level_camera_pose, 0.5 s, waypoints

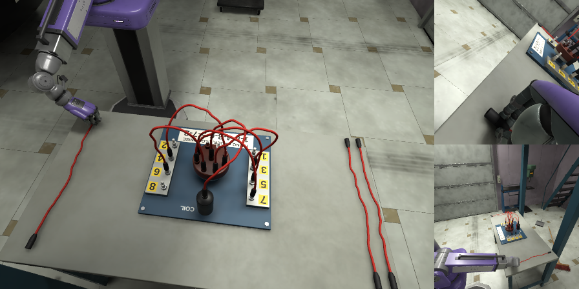R -497 821 687, -6 100 1, 99 6 -11, 8, tips 15 37 121, 23 62 122, 6 58 122, -8 29 69, -16 31 59. Base. Camera 823, 2 82 57, 100 -2 0
R376705422494600501599506489008t500500500i500500500m500500500r500500500l500500500 B500500500

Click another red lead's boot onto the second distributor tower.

R386692421495600498599505485000t503523490i499488497m499489496r500500494l500500498
